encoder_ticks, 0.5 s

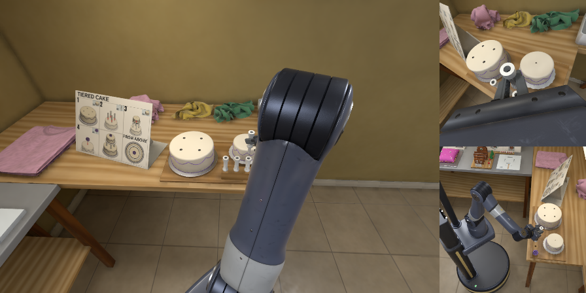R joints 70 26 101 -109 -54 -113, 376 -368 208, 83 -3 -56, -4 -100 0, 15. Torso joints 519. Base. Camera 4 99 693, 57 -48 -66, -64 -77 0
2844,2339,3192,807,1431,760,15,519,0,0,2048

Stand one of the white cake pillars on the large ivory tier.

2637,2346,3166,870,1587,847,8,519,0,0,2048
